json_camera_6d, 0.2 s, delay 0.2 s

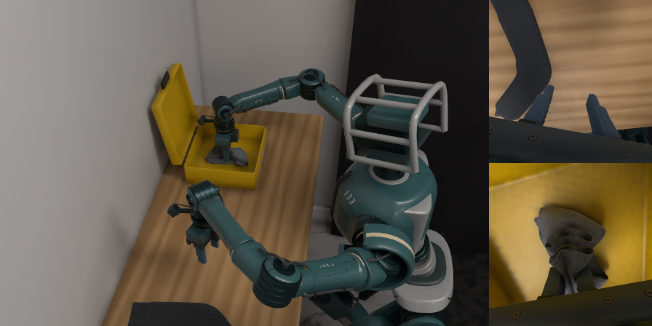R -61 -26 2006, 5 74 68, 18 -67 72, 15. L -95 232 1517, 3 74 67, 51 -59 63, 50. Base. Camera 1355, -3 -74 -67
{"right": {"position": [-0.061, -0.026, 2.006], "rotation": [-0.982, -0.090, 0.164, 0.182, -0.671, 0.719], "gripper": 0.015}, "left": {"position": [-0.095, 0.232, 1.517], "rotation": [-0.861, -0.322, 0.394, 0.508, -0.591, 0.626], "gripper": 0.050}, "base": [0.000, 0.000, 0.000]}

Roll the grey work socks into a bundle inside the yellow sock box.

{"right": {"position": [-0.060, -0.021, 2.009], "rotation": [-0.985, -0.082, 0.149, 0.165, -0.672, 0.722], "gripper": 0.065}, "left": {"position": [-0.095, 0.232, 1.517], "rotation": [-0.861, -0.322, 0.394, 0.508, -0.591, 0.626], "gripper": 0.050}, "base": [0.000, 0.000, 0.000]}
